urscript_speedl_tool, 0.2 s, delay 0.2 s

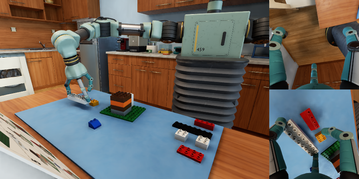R -241 233 673, 17 96 22, 98 -14 -12, 107, tips 0 -79 146, 25 14 144, -63 43 147. L 526 40 289, 0 100 0, -94 0 34, 142, tips 0 82 147, 71 -41 147, -71 -41 147. Base. Camera 1050, 0 31 95, 100 0 0

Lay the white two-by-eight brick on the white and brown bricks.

speedl(in_tool([0.024, 0.226, -0.066, 0.05, 0.00, -0.08]), a=5) # right
rq_move(90) # right
set_thumb([0.000, 0.000, 0.000]) # right
set_index([0.000, 0.000, 0.000]) # right
set_middle([0.000, 0.000, 0.000]) # right
speedl(in_tool([0.000, 0.000, 0.000, 0.00, 0.00, 0.00]), a=5) # left
rq_move(0) # left
set_thumb([0.000, 0.000, 0.000]) # left
set_index([0.000, 0.000, 0.000]) # left
set_middle([0.000, 0.000, 0.000]) # left
set_base([0.000, 0.000, 0.00])
